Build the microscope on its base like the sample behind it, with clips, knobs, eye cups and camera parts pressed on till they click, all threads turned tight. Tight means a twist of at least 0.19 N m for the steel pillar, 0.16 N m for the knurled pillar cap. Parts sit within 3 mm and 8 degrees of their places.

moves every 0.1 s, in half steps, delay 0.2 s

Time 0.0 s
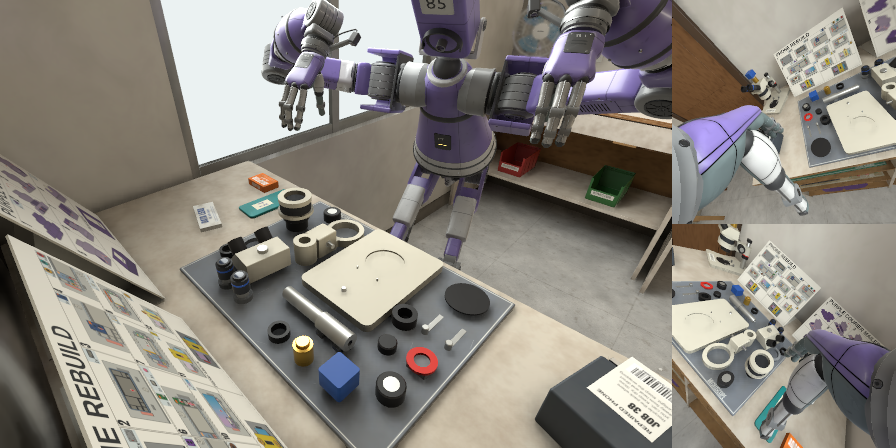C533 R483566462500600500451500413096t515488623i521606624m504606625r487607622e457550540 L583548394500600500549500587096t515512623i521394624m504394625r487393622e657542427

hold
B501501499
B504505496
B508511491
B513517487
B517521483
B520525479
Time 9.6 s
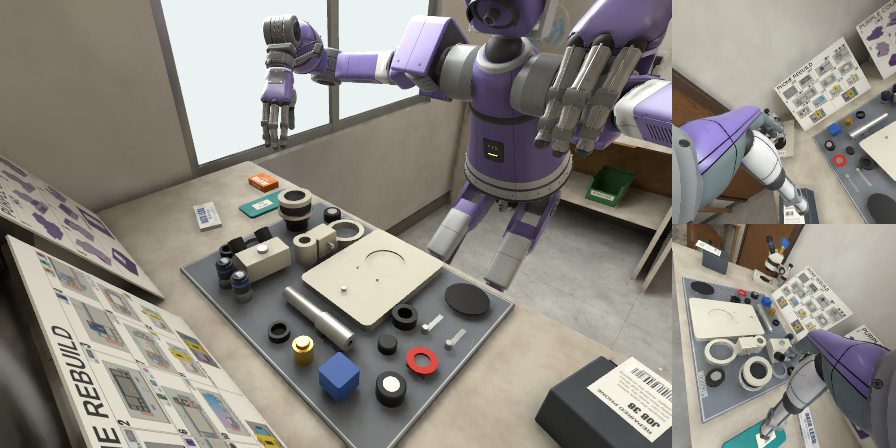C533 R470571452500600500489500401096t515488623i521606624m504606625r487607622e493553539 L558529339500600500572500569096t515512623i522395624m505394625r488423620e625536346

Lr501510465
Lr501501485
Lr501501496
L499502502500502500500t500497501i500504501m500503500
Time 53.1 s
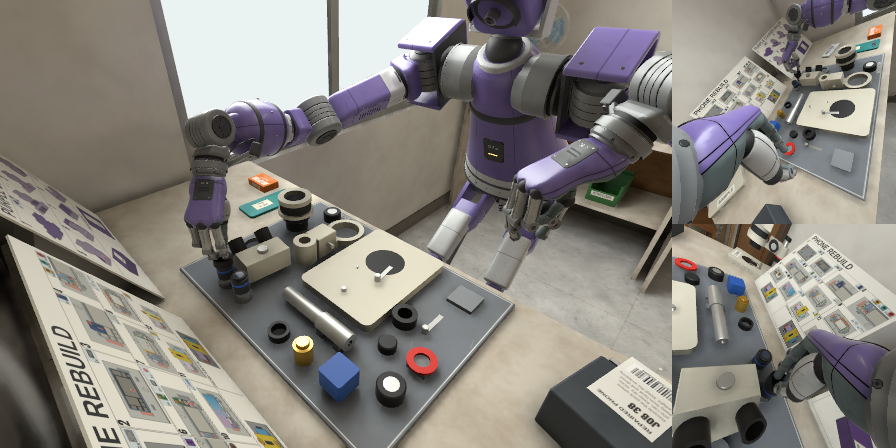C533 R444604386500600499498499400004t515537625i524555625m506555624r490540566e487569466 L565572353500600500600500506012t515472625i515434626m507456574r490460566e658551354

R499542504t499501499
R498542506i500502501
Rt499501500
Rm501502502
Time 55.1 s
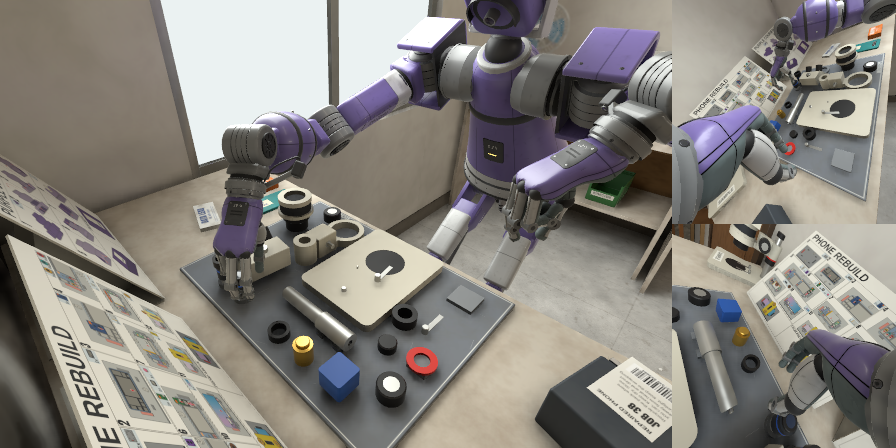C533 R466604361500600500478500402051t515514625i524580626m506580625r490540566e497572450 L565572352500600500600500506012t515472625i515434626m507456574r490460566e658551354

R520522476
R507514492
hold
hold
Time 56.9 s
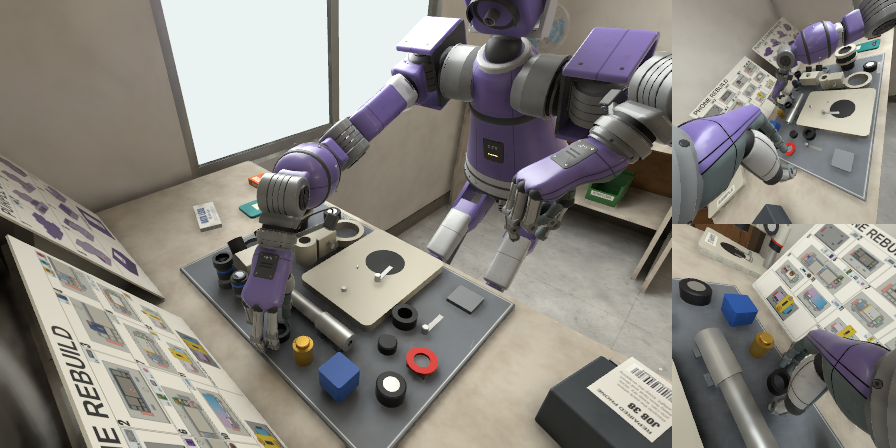C533 R473620353500600500472500404047t515516625i524578626m506579625r490540566e502577446 L565572352500600500600500506012t515472625i515434626m507456574r490460566e658551354

Rt500505499i500493499m500495500
Rt500505499i500493499m500495500
Rt500500499i500498500m500495500
Ri500499500m500495500
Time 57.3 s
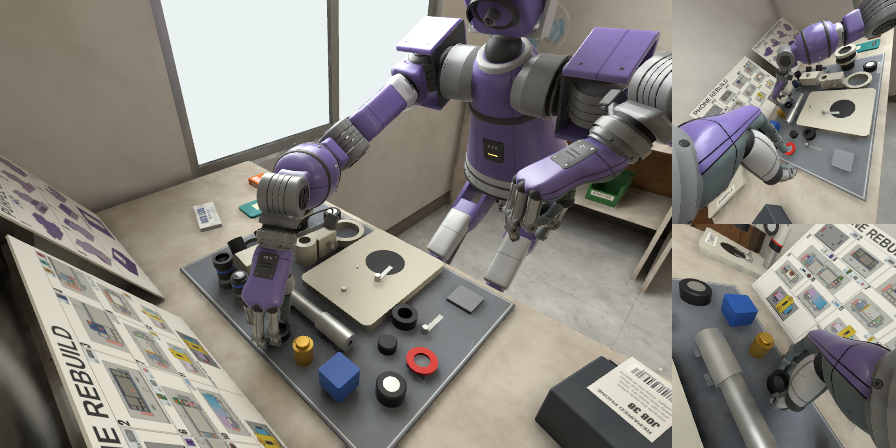C533 R473620353500600500472500404034t515522625i524571626m506572625r490540566e502577446 L565572352500600500600500506012t515472625i515434626m507456574r490460566e658551354

Rt500503500i500498500m500499500
Rt501511499i499495499m500498499r500501499
Rt501518497i499492498m500495498r500500497
Rt501518496i499491498m500493497
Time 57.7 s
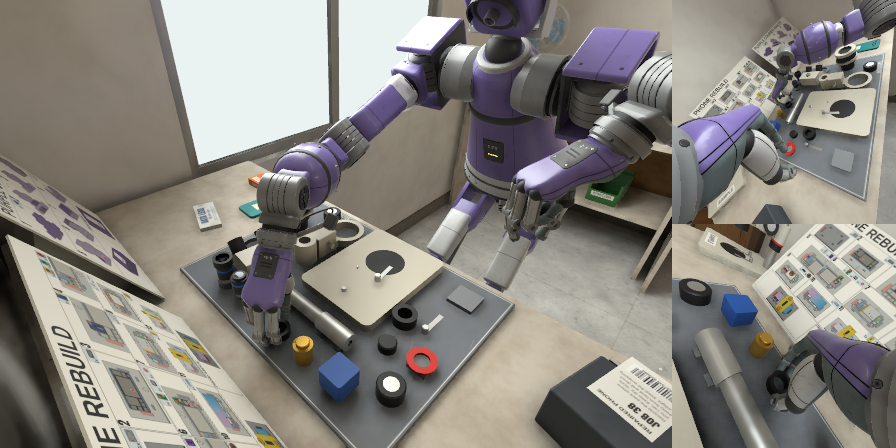C533 R473619353500600500472500404033t515521624i524569626m506569626r490540566e502577446 L565572352500600500600500506012t515472625i515434626m507456574r490460566e658551354

Rt501518495i499489497m500491497r500500497
Rr500500497
hold
Rr500501497
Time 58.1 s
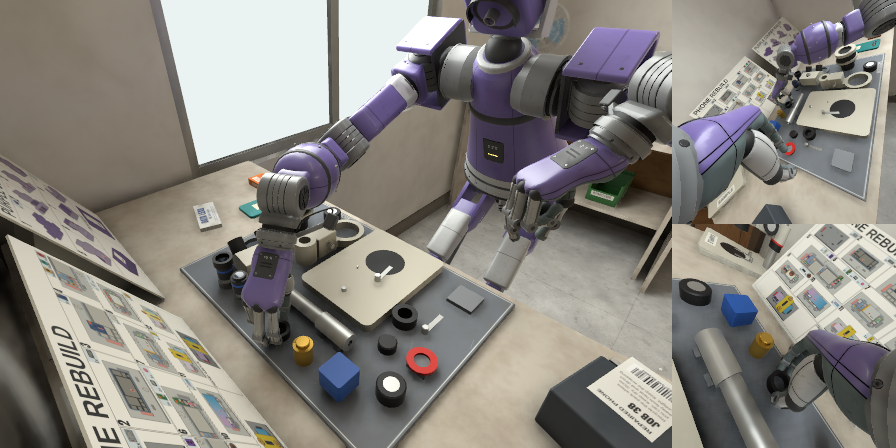C533 R473620353500600500472500404030t515523624i524569626m507569625r490540562e502577446 L565572352500600500600500506012t515472625i515434626m507456574r490460566e658551354

hold
R500498500r500501497
R497488501500504500500
R493476506500508500500
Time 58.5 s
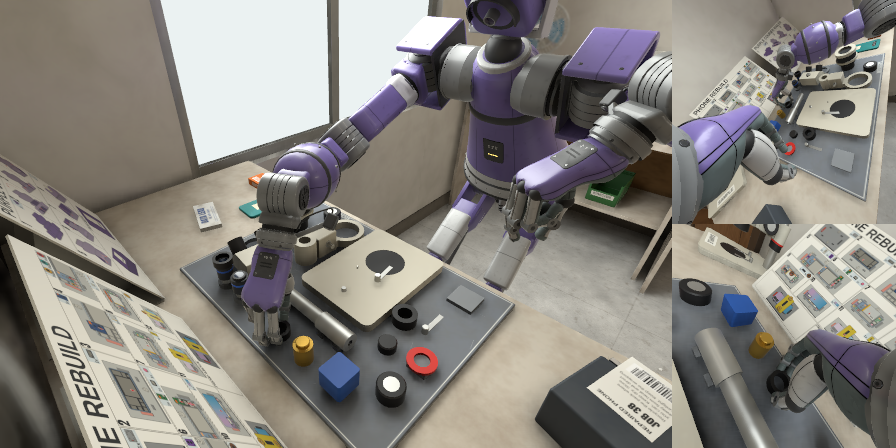C533 R473620353500600500472500404030t515523624i524569625m507569625r490541559e502577446 L565572352500600500600500506012t515472625i515434626m507456574r490460566e658551354

R488466515500518500500r500501499
R480460522500526500500
R477458525500532500500
R474456526500534500500
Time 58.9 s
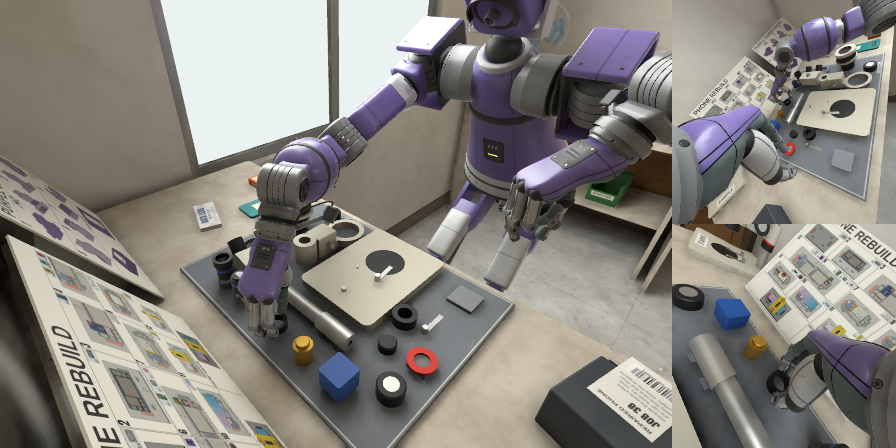C533 R471614355500600500463500407030t515523624i524569625m507569625r490542557e500576449 L565572352500600500600500506012t515472625i515434626m507456574r490460566e658551354

R474458528500536500500
R473464530500536500500
R473470530500534500500
R469474535500534500500
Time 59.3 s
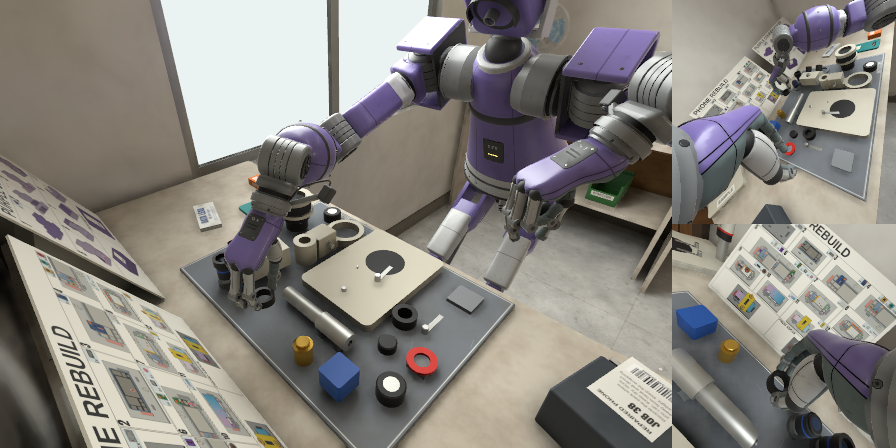C533 R466604361500600500440500420030t515523624i524569625m507569625r490542556e497575452 L565572352500600500600500506012t515472625i515434626m507456574r490460566e658551354

R465484540503534499500
R464494542503534499500
R469502535500532500500
R477508525500526500500
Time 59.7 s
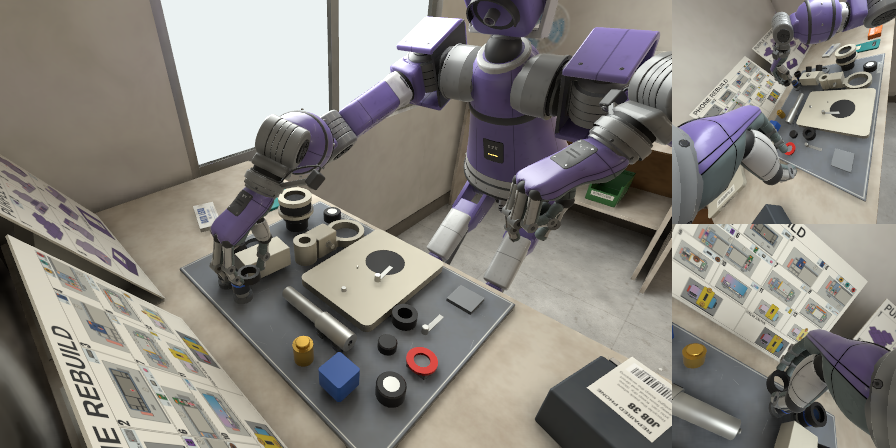C533 R458600369501600500421501438030t515523624i524569625m507569625r490542556e495574455 L565572352500600500600500506012t515472625i515434626m507456574r490460566e658551354

R483516517500516500500
R486520514
R493514508e494500510
Rt502518496r500501499
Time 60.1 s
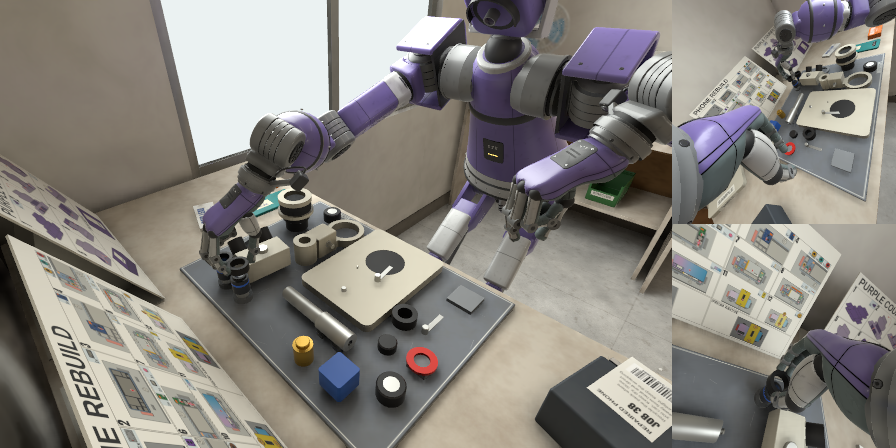C533 R454602374501600500412500452030t515523624i524569625m507569625r490542556e495576456 L565572352500600500600500506012t515472625i515434626m507456574r490460566e658551354

hold
hold
hold
hold
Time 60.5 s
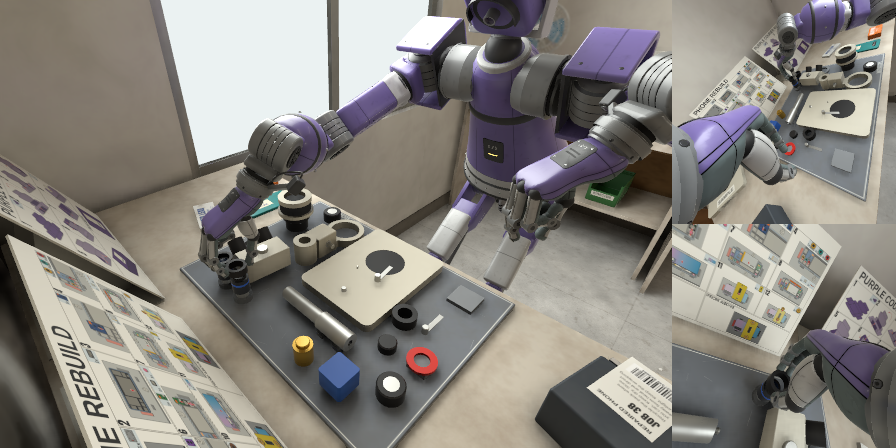C533 R453603375501600500412500452030t515523624i524569625m507568625r490543556e494575457 L565572352500600500600500506012t515472625i515434626m507456574r490460566e658551354

R502504501
R504508501
R504512501
R502512501
R500512500
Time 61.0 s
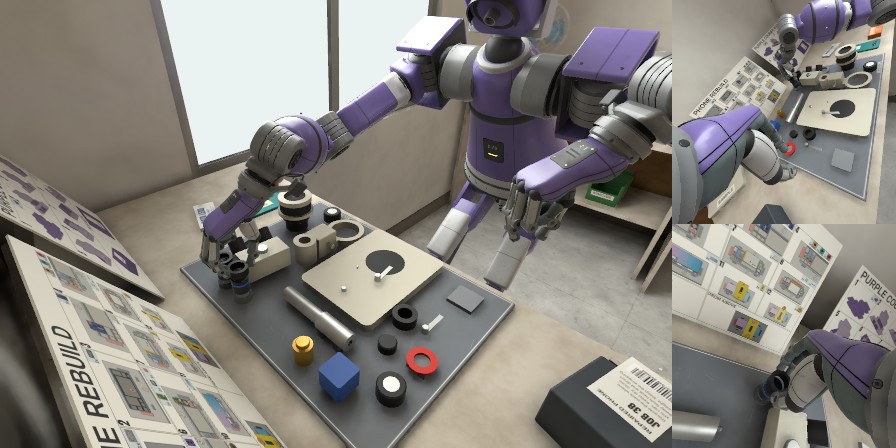C533 R453605375500600500412500452030t515523624i524569625m507568625r490543556e494576458 L565572352500600500600500506012t515472625i515434626m507456574r490460566e658551354

R500512500
R500510500
R500500500
hold
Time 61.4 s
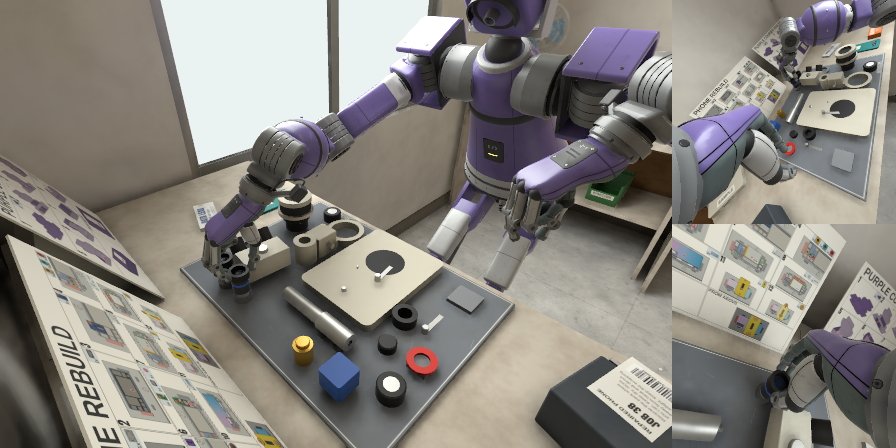C533 R453606375500600500412500452030t515523624i524569625m507568625r490543556e494577458 L565572352500600500600500506012t515472625i515434626m507456574r490460566e658551354

hold
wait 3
Rt503518496i498491498m499493498
Rt501509498i499496499m500496499
Rt499500500i501500500m501500500
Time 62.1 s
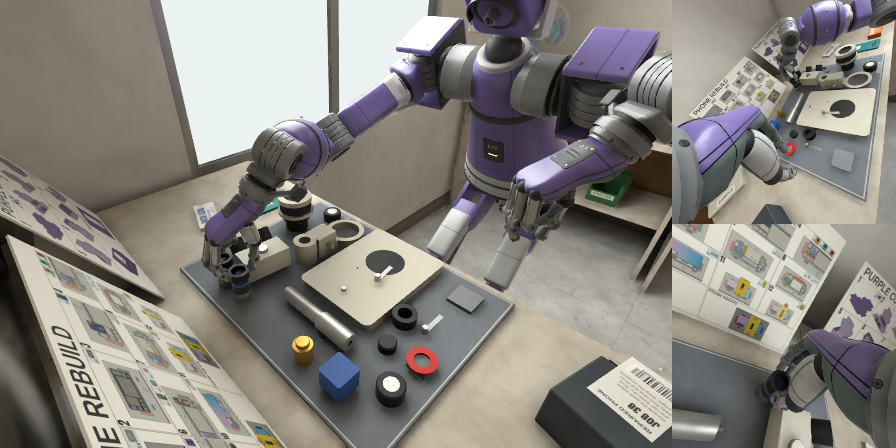C533 R453606375500600500412500452030t515523624i524569625m507568625r490543556e494577458 L565572352500600500600500506012t515472625i515434626m507456574r490460566e658551354

Rt499499500i501501500m500501500
Rt500498500i500501500m500502500
Rt500498500i499502500m500502500
Rt500497500i500503500m500503500
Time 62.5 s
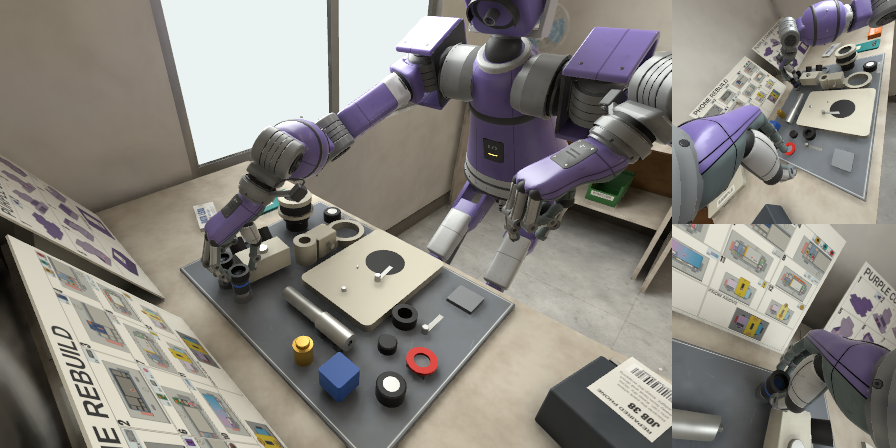C533 R453606375500600500412500452035t515520624i524571626m507571625r490543556e494577458 L565572352500600500600500506012t515472625i515434626m507456574r490460566e658551354

Ri500503500m500503500
Rt500499500i500503500m500503500r500498504
Rr500497506
Rr500498507
Rr500499506
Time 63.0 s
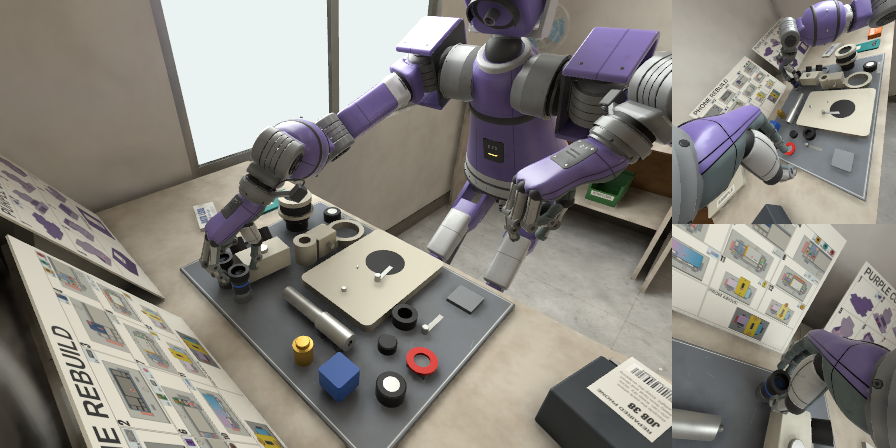C533 R453607375500600500412500452041t515518624i524574626m507574625r490542558e494577458 L565572352500600500600500506012t515472625i515434626m507456574r490460566e658551354

hold
R500494500r500500503
R502486501
R502480501m499500500
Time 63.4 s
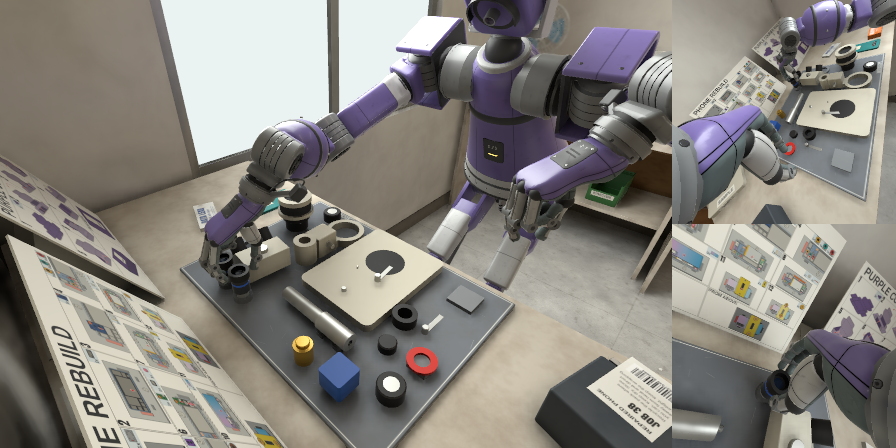C533 R453606375500600500412500452041t515518624i524575626m507575625r490540565e494577458 L565572352500600500600500506012t515472625i515434626m507456574r490460566e658551354

R502480501t500501500i500499500m499499500
R500482500t500502500i500498500
R500486500t500507499i499496499m500497499r500500499
R500492500t500503500i500498500m500498500r501500500
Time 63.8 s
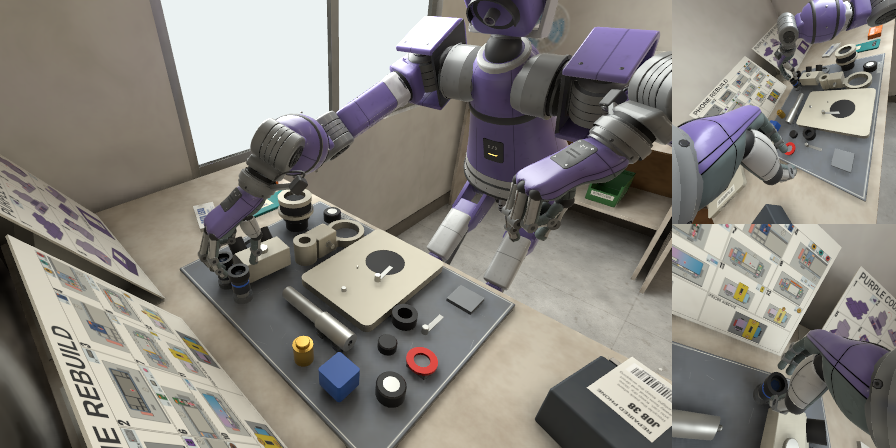C533 R454602375500600500412500452040t515519624i524574626m506574625r490540566e494575457 L565572352500600500600500506012t515472625i515434626m507456574r490460566e658551354

Rt500505500i500497500m500497500
Rt501510498i500494499m500495499r500500497
Rt500503500i500496500m500496500r499500500
Rt500502500i500496500m500496500r500500501
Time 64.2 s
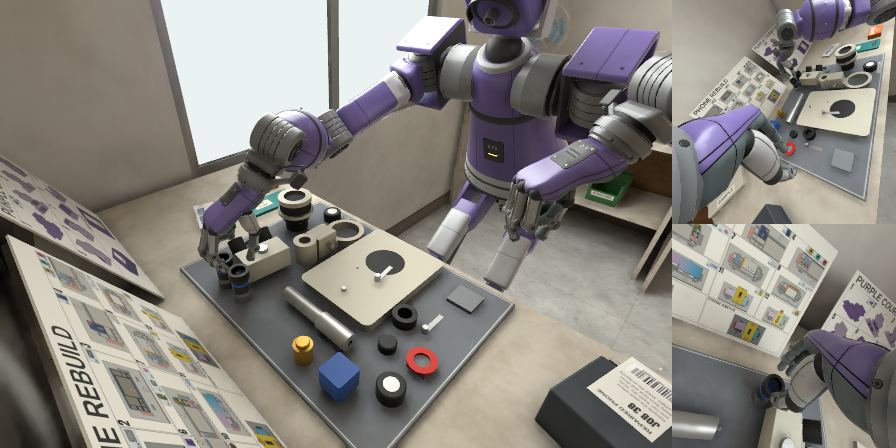C533 R454601375501600500412500452031t515524624i524571625m506571625r491540566e494575457 L565572352500600500600500506012t515472625i515434626m507456574r490460566e658551354

Rt499500501i500497501m500497501r500500502
Rt500502500i500496500m500496500
Rt500503500i500495500m500496500
Rt500503500i500495500m500495500
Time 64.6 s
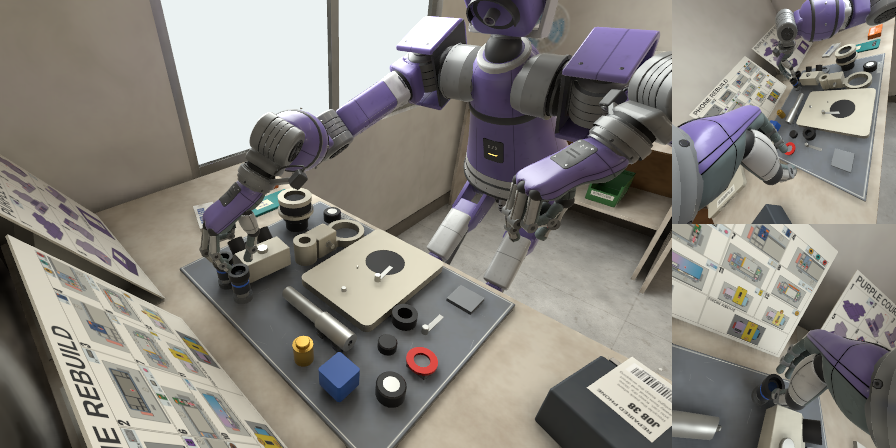C533 R454601375500600500412500452022t515528624i524565625m506566625r490540566e494575457 L565572352500600500600500506012t515472625i515434626m507456574r490460566e658551354

Rt500503500i500495500m500496500
Rt500503500i500495500m500495500
Rt500503500m500495500
Rt500503500
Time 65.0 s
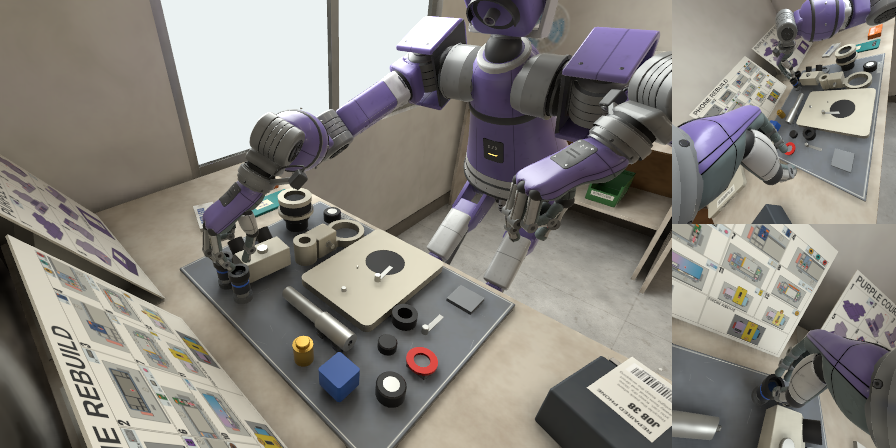C533 R454601375500600500412500452013t515532624i524559625m506560625r490540566e494575457 L565572352500600500600500506012t515472625i515434626m507456574r490460566e658551354

Rt500503500
Rt499500500i500499500
Rt500505499i499496499m500497499r500500499
Rt500501500i499500500m501500500r500499500
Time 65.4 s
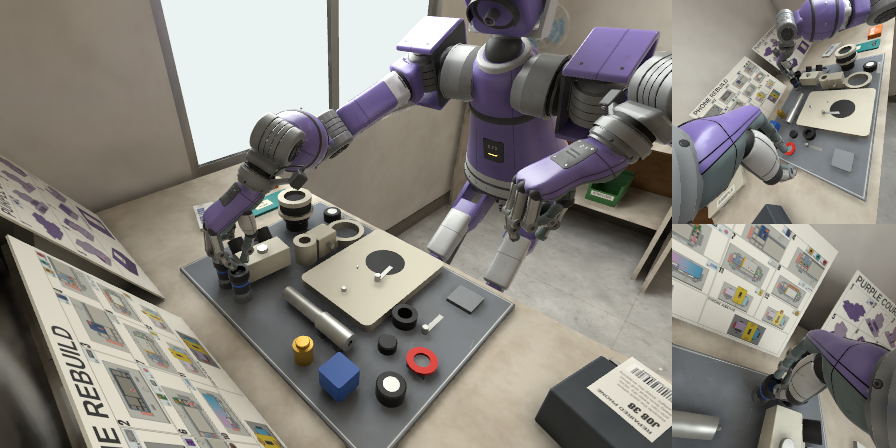C533 R454601375500600500412500452006t515535624i524556625m506556625r490540566e494575457 L565572352500600500600500506012t515472625i515434626m507456574r490460566e658551354

R500504500t500504499i500499499m500499499r500500499
R500512500t500500501i501502501m500502501r500500501
R500516500
R500516500
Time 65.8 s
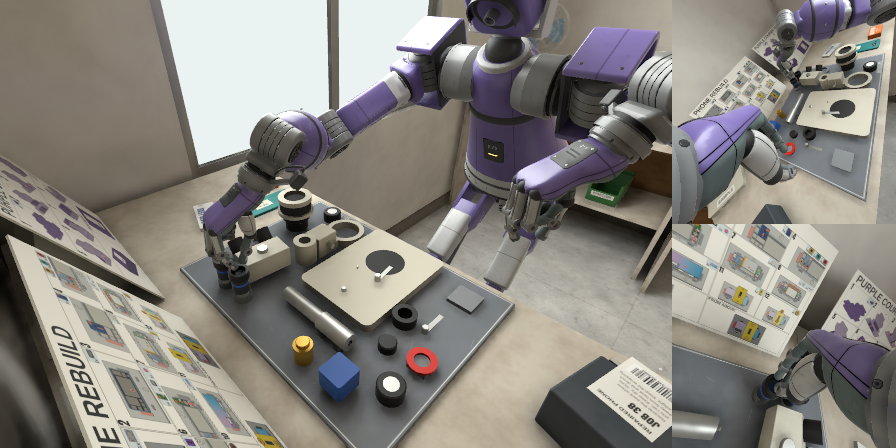C533 R454602375500600500412500452002t515538624i524555625m506555625r490540566e494576457 L565572352500600500600500506012t515472625i515434626m507456574r490460566e658551354

R501516503
R501518503
R500524504i500500499
R500532504503500499500
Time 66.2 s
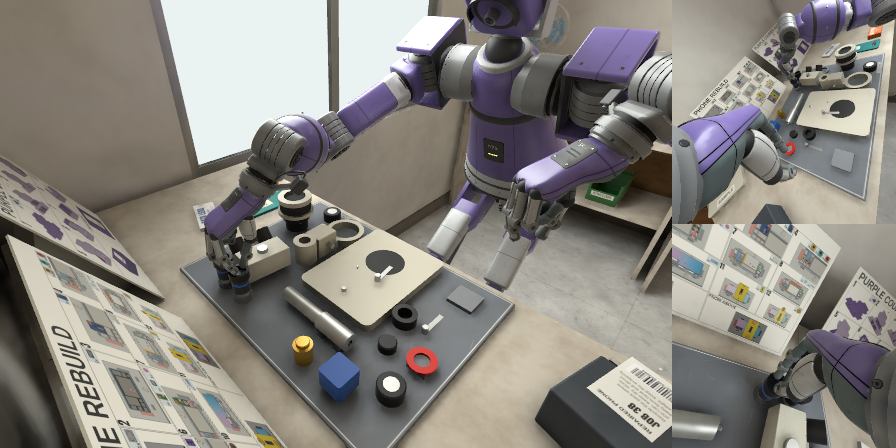C533 R454603375500600499412499452003t515538625i524556626m506556625r490540567e494577458 L565572353500600500600500506012t515472625i515434626m507456574r490460566e658551354

R500538504i499500499
R500542504m500501500
R500544506
R500544506
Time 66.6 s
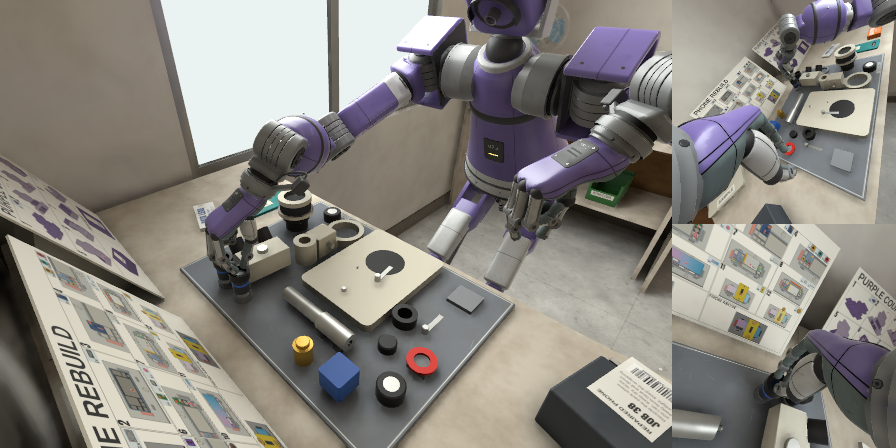C533 R454604375499600498413498452003t515538624i524557625m506556625r490540567e494577458 L565571353500600500600500506012t515472625i515434626m507456574r490460566e658551354

Ri500500501
Rt500499500i500501500
Rt501506498i500498499m500497499r500500498
R499532504t501511496i499495498m500495498r500500497 L490508498500496500500t500501500i500499500
R497518501t501514495i499494498m500494498r500500497 L480518496500490500500
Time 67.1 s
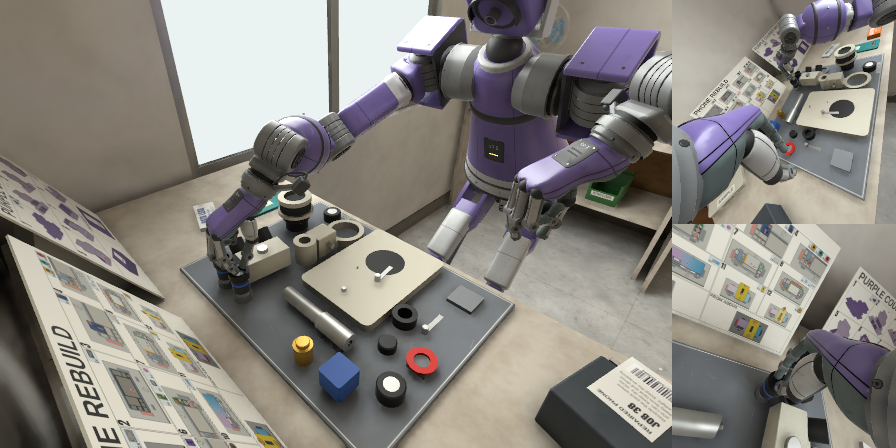C533 R454604376500600498413499451001t515540623i523556625m506557624r490540566e494577458 L565572353500600500600500506012t515472625i515434626m507456574r490460566e658551354

R494498498t501513496m500495498r500500497 L467534498500480500500
R493476497r500500497 L455550499500472500500t500501500
R502456516500492500500t500492502i501502501m500504502r500500503 L450556502500468500500
R508464533500488500500t499491502 L461546502500472500500
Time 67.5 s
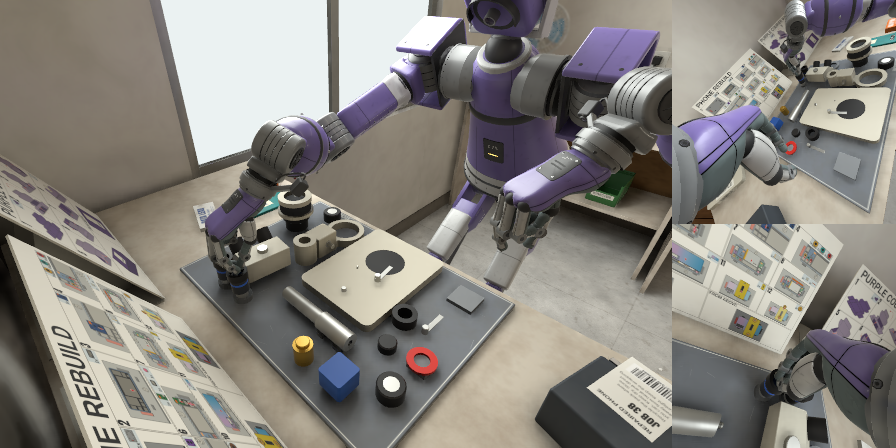C533 R453602375501600500412501452000t516546622i523554624m506553623r490540562e494576457 L559579352500600500598500520013t515473625i515434626m507456574r490460566e653555352

R503486525 L480522503
R502498505500498500500m500501501
Rt500499501
R500500500
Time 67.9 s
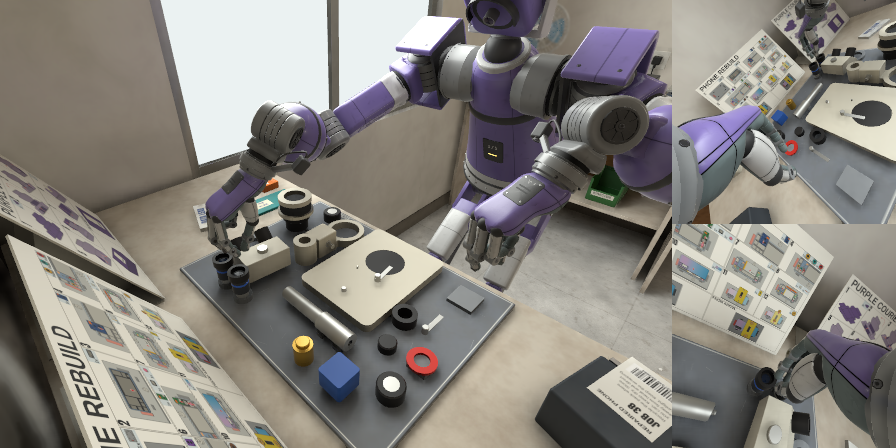C533 R455598380500600500415500447004t515537624i524556625m506557625r490540566e492576462 L553584353500600501595500532014t515473625i515434626m507456574r490460566e648559351

hold
R502498505500498500500 L496504500500496500500
R505490519500494500500 L487516501500490500500
R507482542500486500500 L475530503500482500500
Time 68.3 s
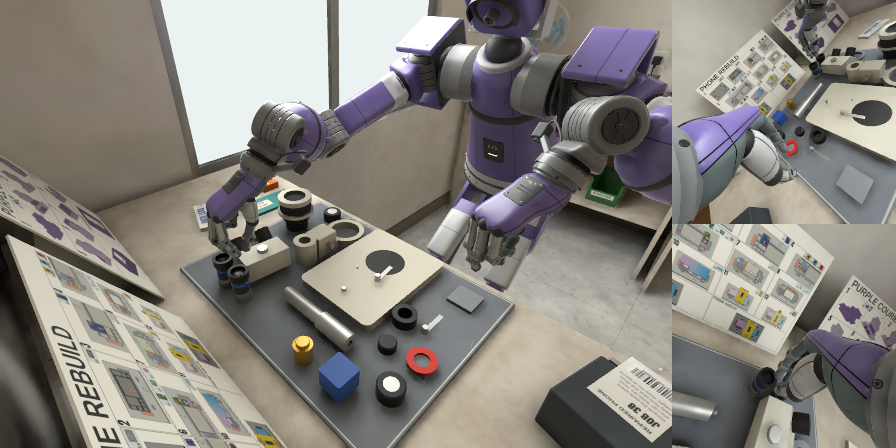C533 R455597380500600500416500446004t515537625i524556625m506557625r490540566e492576462 L553585353500600500594500533014t515473625i515434626m507456574r490460566e648559351

R513472572500474500500 L461546502498472499500
R518468595500466500500 L450558502498466499500
R520464602500464500500 L447560503499464502500
R522464601501462498500 L452556502499464502500
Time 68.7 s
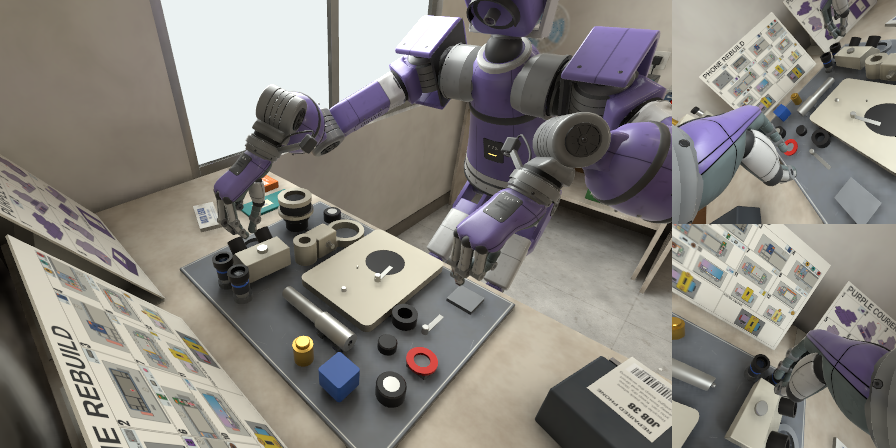C533 R458592394500600500426499433004t515537625i524556625m506557625r490540566e488579477 L545594353501600500587499550014t515473625i515434626m507456574r490460566e638566350

R523464599501462498500 L461548502498468499500
R522462603501462498500 L470544501498476499500
R522464601501464498500 L480536501
R522462601501464498500 L489528500
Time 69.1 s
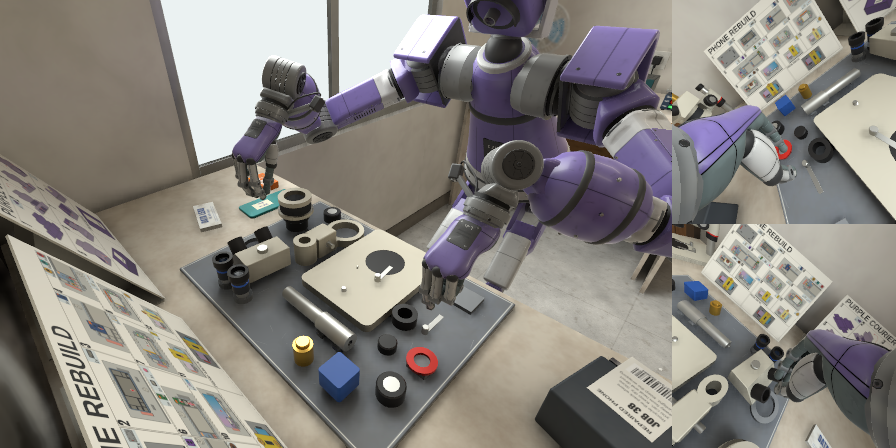C533 R462584417499600500448499415004t515537625i524556625m506557625r490540566e485578498 L537605353500600500573500569014t515473625i515434626m507456574r490460566e626574352

R522462601501462498500 L496514500500500500500
R520464601501462498500
R519466594501466498500 L500500500
R516470579501472498500
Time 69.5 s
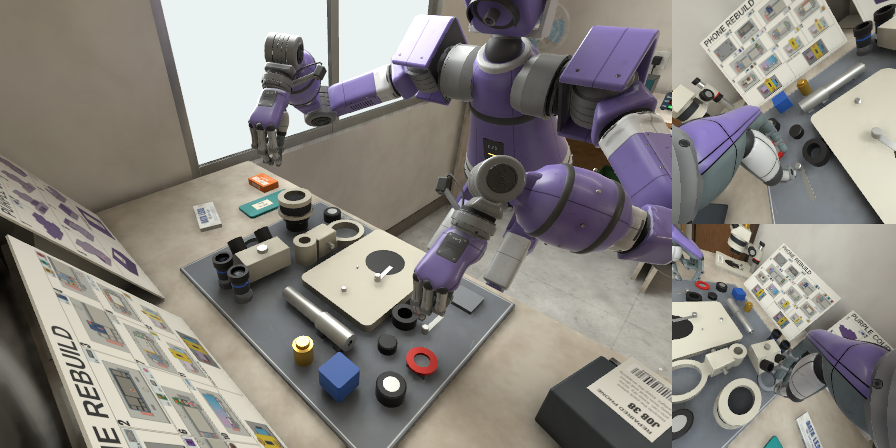C533 R467576438499600499473499404004t515537625i524556625m506557625r490540566e488573519 L535609353500600500572500570014t515473625i515434626m507456574r490460566e625576352

R512480556503480499500
R506490533503486499500
R503496514
hold
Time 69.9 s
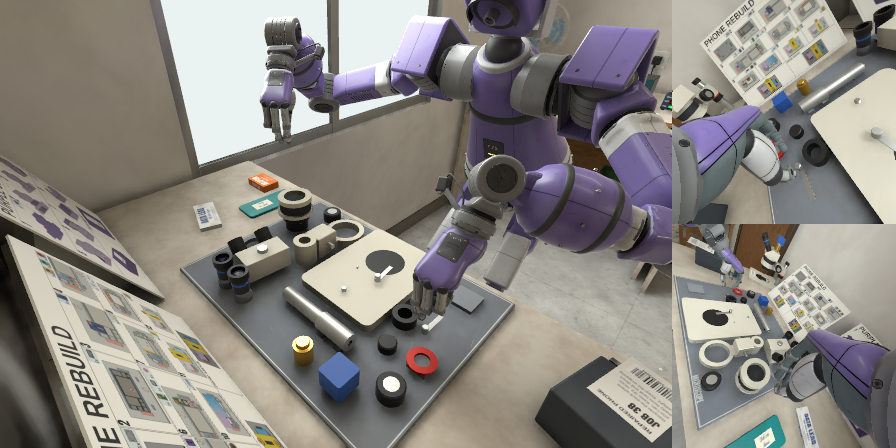C533 R470571451499600500489500401004t515537625i524556625m506557625r490540566e491568529 L535609353500600500572500569014t515473625i515434626m507456574r490460566e625576352

hold
hold
L500514500
L500528500
L500536500
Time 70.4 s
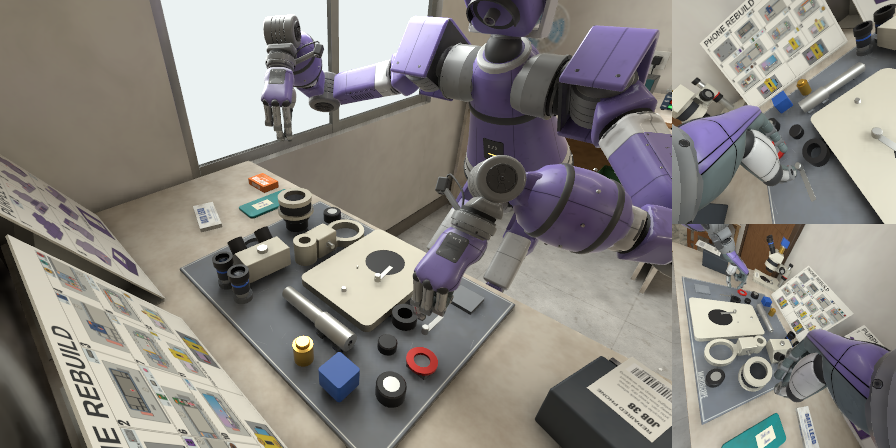C533 R470571452500600500489500401004t515537625i524556625m506557625r490540566e491568530 L535610353500600500572500569014t515473625i515434626m507456574r490460566e625577353

L500538500e507508505
L499534502
L500524500
L500516500
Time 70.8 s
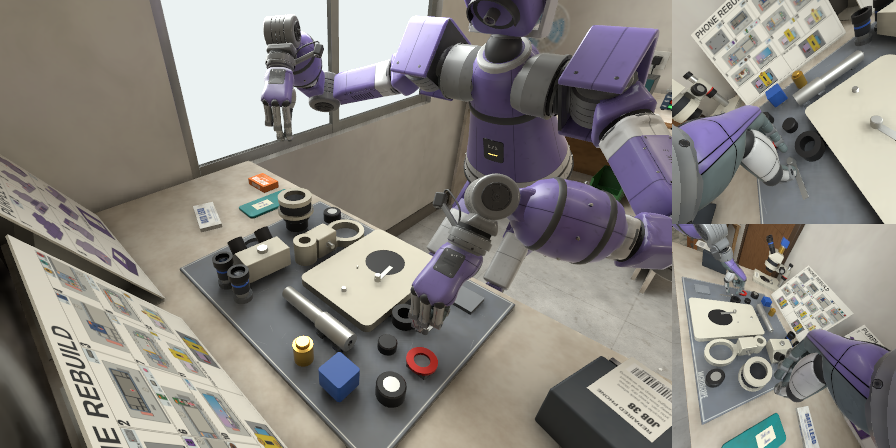C533 R470571452500600500489500401004t515537625i524556625m506557625r490540566e491568530 L535617353500600500572500569014t515473625i515434626m507456574r490460566e626579354

hold
hold
Lt500496500i500504500
Lt500494500i500506500
Li501506500
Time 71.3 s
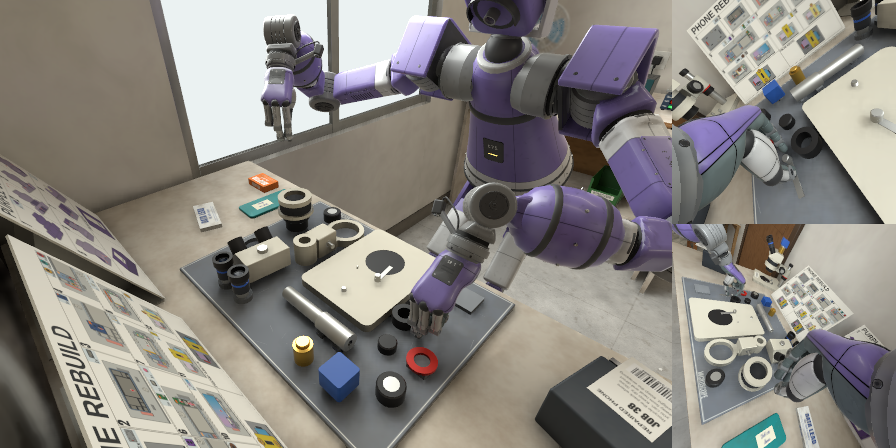C533 R470571452500600500489500401004t515537625i524556625m506557625r490540566e491568530 L535620353500600500572500569014t515473625i515434626m507456574r490460566e627580354

Lt500495500i501506500
Lt500495500i501506500
Lt500495500i501506500
Lt500498499i500503499
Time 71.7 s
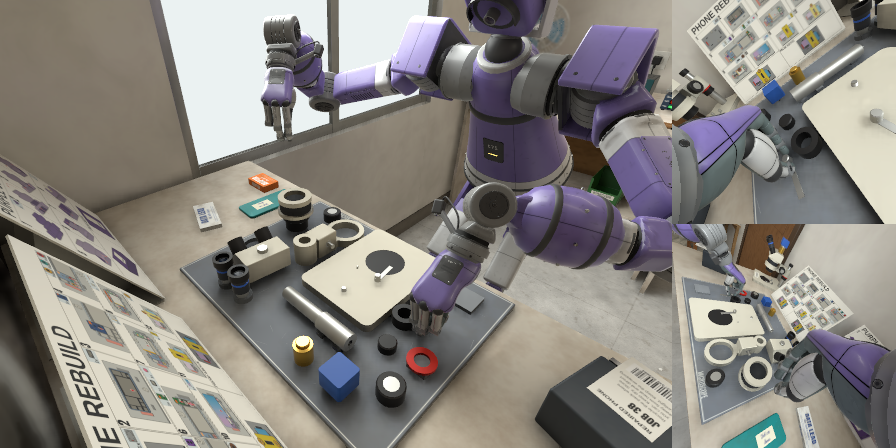C533 R470571452500600500489500401004t515537625i524556625m506557625r490540566e491568530 L535619353500600500572500569003t515467625i516441626m507456574r490460566e627580354

Lt501494498i501507497m500501499r500500499
Lt501489496i502511495m500500497r500500497
Lt501486495i502513495
Lm500500497r500500497
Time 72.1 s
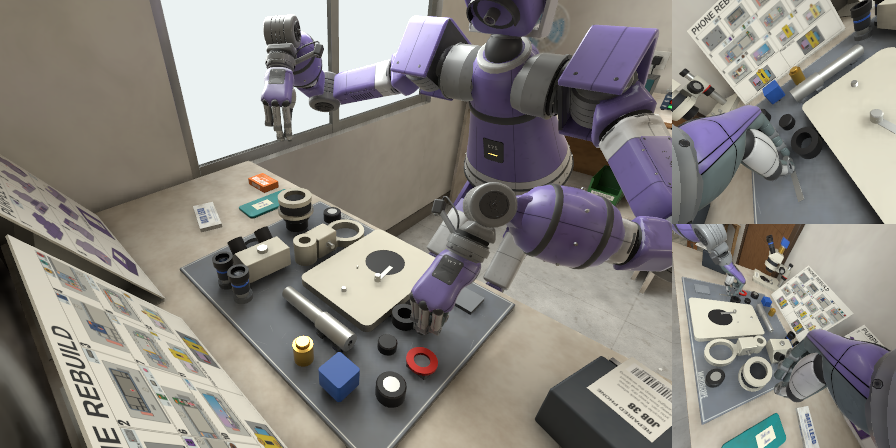C533 R470571452500600500489500401004t515537625i524556625m506557625r490540566e491568530 L535619353500600500572500569001t515466625i516443626m507456573r490460565e627580354

Lm500500497r500500497
Lm500500497
Lm500500497r500500497
hold
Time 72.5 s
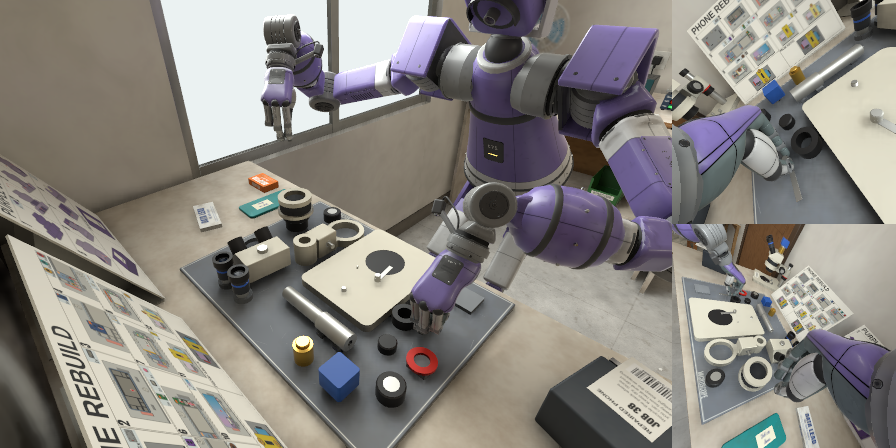C533 R470571452500600500489500401004t515537625i524556625m506557625r490540566e491568530 L535620353500600500572500569000t515464624i516443625m507456569r490460561e627580354

L500496500t502488496m500500497r500499497
L500484500
L499468502m500500497r500499498
L494448510
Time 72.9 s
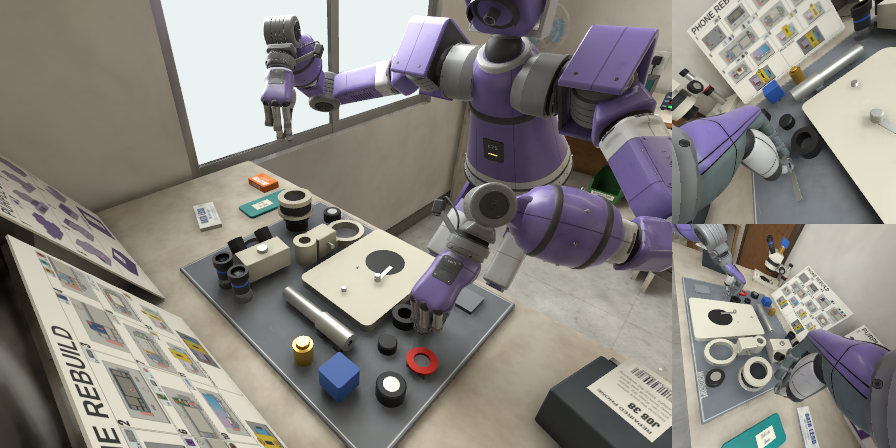C533 R470571452500600500489500401004t515537625i524556625m506557625r490540566e491568530 L535619353500600500572500569000t515465624i516444625m507456566r490459558e626579354

L482436523
L465454546500498500500m500499499r500498499
L449482568500494500500e419508509
L440498580500494500500
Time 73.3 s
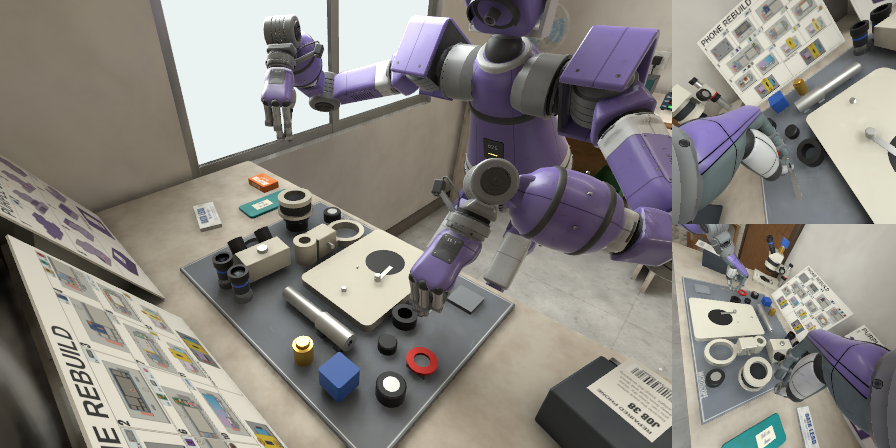C533 R470571452500600500489500401004t515537625i524556625m506557625r490540566e491568530 L532607357500600500572500570000t515465624i516444625m507456564r490459557e619578353

L440504580500496500500
L440506582500496500500
L440506580500496500500
L449508570500496500500e427506538
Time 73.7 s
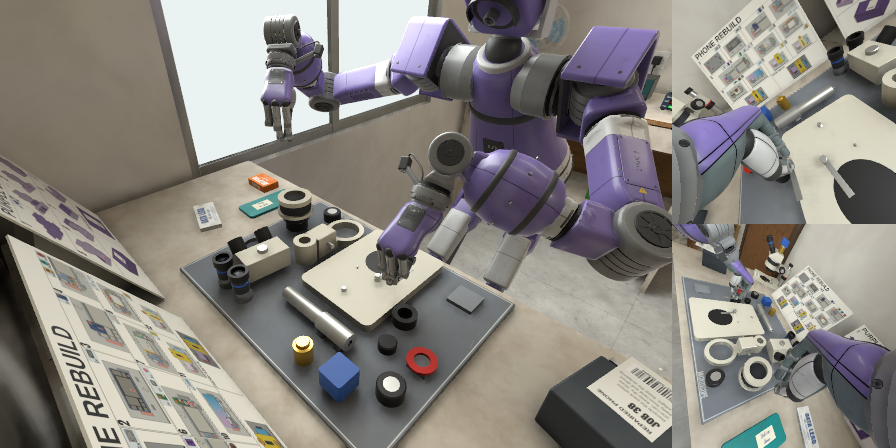C533 R470571452500600501489501401004t515537625i524556625m506557625r490540566e491568530 L520607374500600500569500572000t515465624i516444625m507455563r490457556e599581359

L458512557e444504534
R500500500 L472516538499498502500e464508525
Re502496507 L485518522
L494512510
